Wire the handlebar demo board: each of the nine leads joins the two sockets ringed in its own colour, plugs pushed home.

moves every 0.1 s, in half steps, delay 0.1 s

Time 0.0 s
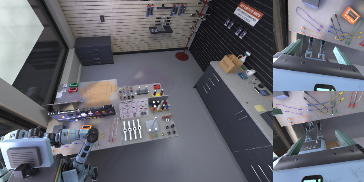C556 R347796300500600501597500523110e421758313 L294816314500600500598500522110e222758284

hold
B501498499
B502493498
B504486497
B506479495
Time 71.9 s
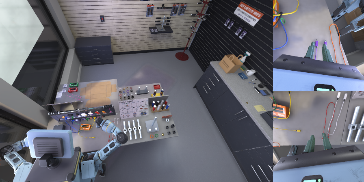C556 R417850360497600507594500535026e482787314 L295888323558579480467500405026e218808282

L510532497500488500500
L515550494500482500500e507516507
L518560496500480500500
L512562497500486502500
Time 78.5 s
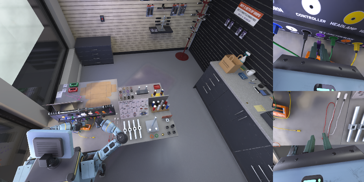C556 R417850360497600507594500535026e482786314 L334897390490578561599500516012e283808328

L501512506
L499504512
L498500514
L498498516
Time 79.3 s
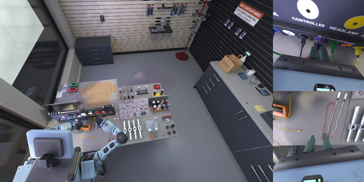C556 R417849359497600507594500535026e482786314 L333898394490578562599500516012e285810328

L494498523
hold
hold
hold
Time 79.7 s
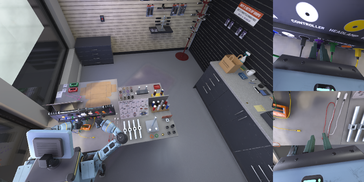C556 R417849360497600507594500535026e482786314 L333898395490578561599500516012e285811328

L497500508
L497500506504500502514
L496500504
hold
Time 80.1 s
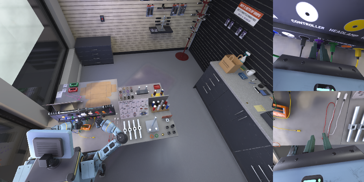C556 R417850360497600507594500535026e482786314 L333898396490578562599500516025e285811328

hold
L500496498
L502484486
L505466471
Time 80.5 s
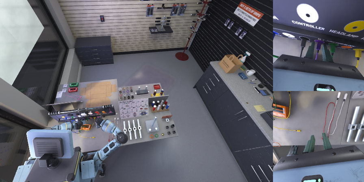C556 R417850360497600507594500535026e482786314 L333897395490577563599500516026e285809328

L515450452500510500500
L527442435500524500500
L544446423498550500500
L561456417496574500500
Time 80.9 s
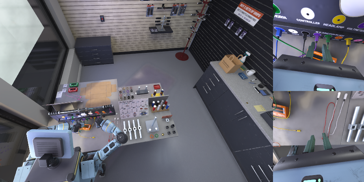C556 R417850360497600507594500535026e482786314 L339886382502577563600501497026e278798327

L569470412496588500500e455464489
L573482410496596500500e448492487
L572494408498598500500e457508491
L571500408500598500500e489490495
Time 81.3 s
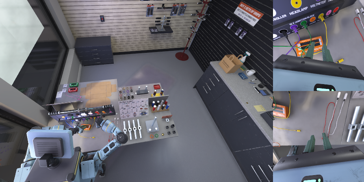C556 R417850360497600507594500535026e483786314 L353881363540578547576501435026e268794324

L570512404498600500500e539458504
L569512410498596500500e589428506
L552516426498578500500
L537510448500556500500
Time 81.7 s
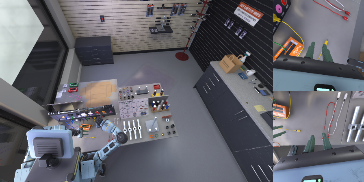C556 R417850360497600507594500535026e482786314 L368884343561579509514501401026e283783325

L527518471500530500500
L525522491
L518520500
L512512503
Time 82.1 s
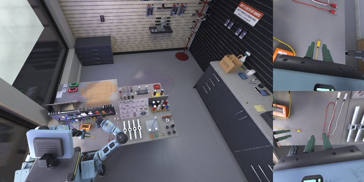C556 R417850360497600507594500535026e482786314 L372888340561579504505501400026e292784326

L506506501
hold
hold
L504514498
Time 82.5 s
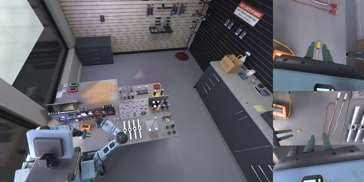C556 R417850360497600507594500535026e482786314 L373889341561579504505501400026e292785326

L508532495498500500500
L511550493
L513560493
L509562493
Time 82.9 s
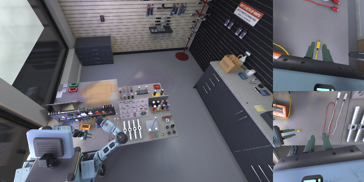C556 R417850360497600507594500535026e482786314 L375898339561579503505500400026e293795328

L504556498500498500500
L504540500
L506524499
L506514501
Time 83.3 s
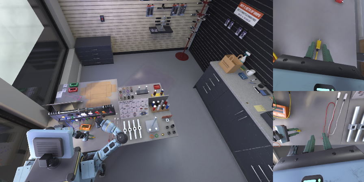C556 R417850360497600507594500535026e482786314 L377907339562579504506500400026e294804328

L504510500
L504510500
hold
L504512500
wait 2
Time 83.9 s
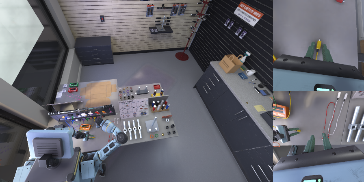C556 R416850360497600507594500535026e482786314 L377907339562579504506500400026e294805328

L504508500
L504504500
hold
L504502500500500502474
hold
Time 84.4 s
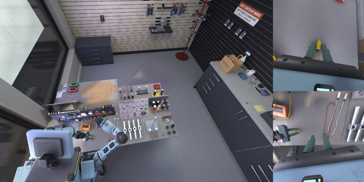C556 R416850360497600507594500535026e482786314 L377907339561579504506500400016e294804328

hold
hold
L502498502
L499480506500494498500
L492456515500484498500
